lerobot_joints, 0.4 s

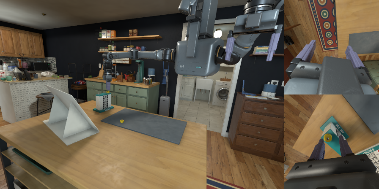R joints 96 76 -104 75 -82 3 111, 434 -608 202, 0 -1 -100, 37 93 0, 44. L joints 141 32 -143 76 -83 45 117, 542 374 470, 0 0 -100, 0 -100 0, 94. Torso joints 777. Base. Camera 1086 425 432, -72 -66 -23, -68 73 5
{"right_j1.pos": 96.2, "right_j2.pos": 75.7, "right_j3.pos": -104.4, "right_j4.pos": 75.5, "right_j5.pos": -82.2, "right_j6.pos": 3.2, "right_j7.pos": 111.4, "right_grip.pos": 47, "left_j1.pos": 141.3, "left_j2.pos": 32.1, "left_j3.pos": -142.8, "left_j4.pos": 76.2, "left_j5.pos": -83.2, "left_j6.pos": 44.5, "left_j7.pos": 116.6, "left_grip.pos": 100, "t1.pos": 777.2, "forward.pos": 0.0, "left.pos": 0.0, "turn_left.pos": 0.0}

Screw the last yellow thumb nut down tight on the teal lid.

{"right_j1.pos": 97.4, "right_j2.pos": 72.6, "right_j3.pos": -107.4, "right_j4.pos": 82.4, "right_j5.pos": -80.2, "right_j6.pos": 3.4, "right_j7.pos": 94.0, "right_grip.pos": 47, "left_j1.pos": 141.2, "left_j2.pos": 32.3, "left_j3.pos": -142.7, "left_j4.pos": 76.5, "left_j5.pos": -83.0, "left_j6.pos": 44.3, "left_j7.pos": 116.9, "left_grip.pos": 100, "t1.pos": 779.0, "forward.pos": 0.0, "left.pos": 0.0, "turn_left.pos": 0.0}
